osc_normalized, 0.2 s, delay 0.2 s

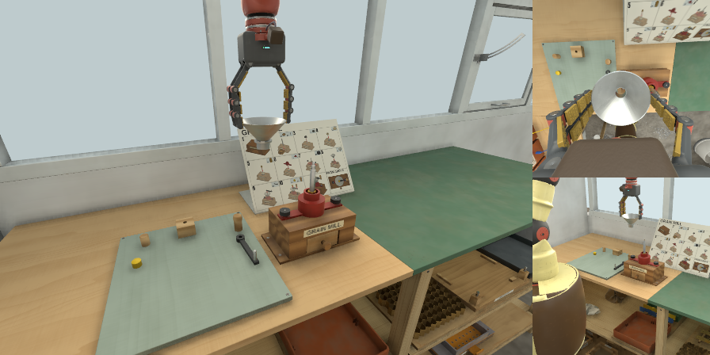R 665 -233 327, 0 1 -100, -35 -94 0, 109. Base. Camera 231 163 428, 68 -63 -38, -69 -73 -2

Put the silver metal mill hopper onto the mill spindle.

[-0.150, -0.192, -0.027, 0.003, -0.002, 0.000, -0.51, 0.000, 0.000, 0.000]
